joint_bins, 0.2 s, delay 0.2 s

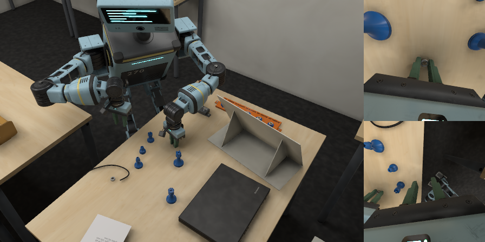R joints 127 54 -84 125 -84 96 115, 427 -223 863, 0 0 -100, -68 -73 0, 34. L joints 121 8 -95 77 -92 83 -5, 552 -4 752, 0 0 -100, -96 -27 0, 19. Torso joints 287. Base. Camera 1530 -382 1898, -67 28 -69, 39 92 0

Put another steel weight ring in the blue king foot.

124 128 128 110 122 128 81 88 134 129 132 131 133 134 129 1 128 128 128 128
